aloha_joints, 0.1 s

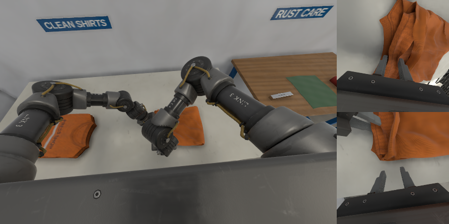R joints 80 -15 -123 119 -75 -37 48, 305 11 94, 24 10 -97, -2 -99 -10, 40. L joints 71 20 -114 92 -37 -8 -26, 461 49 35, -1 -42 -91, -2 -91 42, 30. Torso joints 854. Base. Head -5 58. Camera 119 -6 735, 53 -5 -85, -9 -100 0
[1.244, 0.354, -1.981, 1.601, -0.642, -0.144, -0.458, 0.28, 1.391, -0.262, -2.140, 2.081, -1.303, -0.645, 0.830, 0.36, 0.854, 0.000, 0.000, 0.000, -0.088, 1.013]

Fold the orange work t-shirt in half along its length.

[1.247, 0.373, -1.983, 1.612, -0.641, -0.142, -0.467, 0.28, 1.391, -0.262, -2.140, 2.082, -1.303, -0.645, 0.830, 0.36, 0.854, 0.000, 0.000, 0.000, -0.088, 1.013]
